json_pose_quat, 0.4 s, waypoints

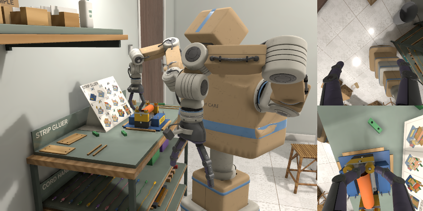R 32 -619 945, 0 0 -100, 43 -90 0, 20, tips 0 -19 146, 0 18 146. L 391 220 995, 0 0 -100, 0 -100 0, 126, tips 0 75 146, 0 -74 147. Base. Camera 876 728 1354, -58 -78 -24, -80 60 -1
{"right": {"position": [0.032, -0.619, 0.945], "rotation": [0.002, -0.975, -0.222, 0.000], "gripper": 0.020, "thumb": [0.000, -0.019, 0.146], "index": [0.000, 0.018, 0.146]}, "left": {"position": [0.391, 0.220, 0.995], "rotation": [0.000, -1.000, 0.000, 0.001], "gripper": 0.126, "thumb": [0.000, 0.075, 0.146], "index": [0.000, -0.074, 0.147]}, "base": [0.000, 0.000, 0.000]}

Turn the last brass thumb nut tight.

{"right": {"position": [0.031, -0.619, 0.945], "rotation": [0.003, -0.997, -0.076, 0.000], "gripper": 0.022, "thumb": [0.000, -0.022, 0.146], "index": [0.000, 0.020, 0.146]}, "left": {"position": [0.391, 0.220, 0.996]}}
